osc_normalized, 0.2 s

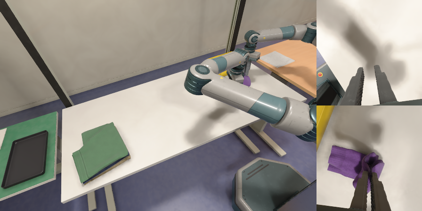R 626 -108 109, -11 -2 -99, -97 -20 12, 8. L 494 171 142, 0 0 -100, 90 -44 0, 24. Base. Camera -36 863 886, 65 -27 -71, -46 -88 -9

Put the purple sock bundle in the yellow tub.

[0.081, 0.016, -0.013, 0.007, 0.050, 0.038, 0.92, 0.000, 0.000, 0.000, 0.000, 0.000, 0.000, 0.62, 0.000, 0.000, 0.000]
